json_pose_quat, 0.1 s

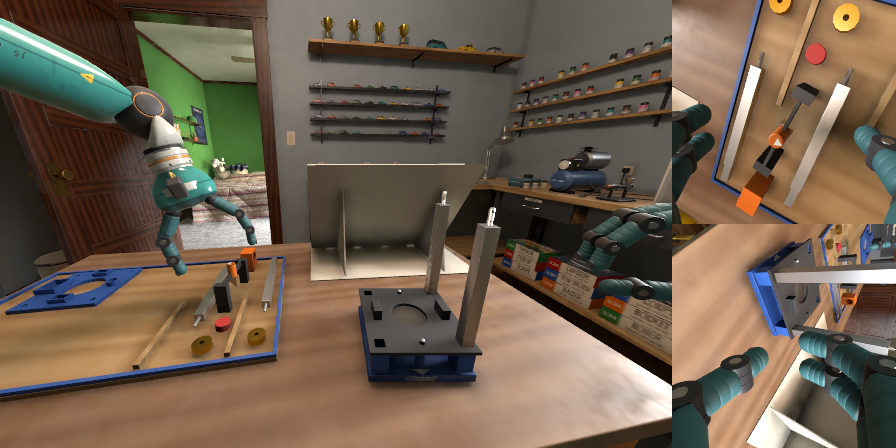R 515 -187 159, 3 81 -59, 2 59 81, 22, tips 0 -20 146, 12 19 146, -12 19 146. L 474 356 121, 11 -29 -95, -70 66 -28, 106, tips 0 62 146, 12 -61 146, -12 -61 147. Base. Head 19 17. Camera 196 31 286, 90 32 -30, 33 -94 0
{"right": {"position": [0.515, -0.187, 0.159], "rotation": [0.010, 0.018, 0.891, 0.454], "gripper": 0.022, "thumb": [0.000, -0.020, 0.146], "index": [0.012, 0.019, 0.146], "middle": [-0.012, 0.019, 0.146]}, "left": {"position": [0.474, 0.356, 0.121], "rotation": [0.007, 0.382, -0.911, 0.157], "gripper": 0.106, "thumb": [0.000, 0.062, 0.146], "index": [0.012, -0.061, 0.146], "middle": [-0.012, -0.061, 0.147]}, "base": [0.000, 0.000, 0.000], "head": [0.339, 0.301]}

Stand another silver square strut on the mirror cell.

{"right": {"thumb": [0.000, -0.021, 0.145]}, "left": {"position": [0.464, 0.397, 0.110], "rotation": [0.000, 0.309, -0.949, 0.069], "index": [0.012, -0.061, 0.147]}}
